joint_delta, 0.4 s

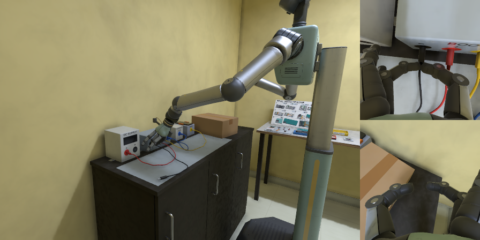R joints 2 40 -4 126 -43 -56 135, 587 -278 1139, 82 6 -57, 32 -87 37, 21, tips 0 -20 129, 23 102 129, 0 18 131, -23 103 129. L joints 28 48 -35 67 -37 -36 153, 646 492 905, 49 16 -86, 4 -99 -17, 0, tips 0 11 129, 23 -78 145, 0 -7 132, -23 -77 145. Torso joints 924. Base. Camera -94 1273 1270, 57 -79 -20, -81 -59 1

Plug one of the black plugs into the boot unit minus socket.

R499501501501500500500501t500500500i500500500m500499500r500500500 L493504504512503500504500t500479483i500501500m500533467r500500500 B500500500
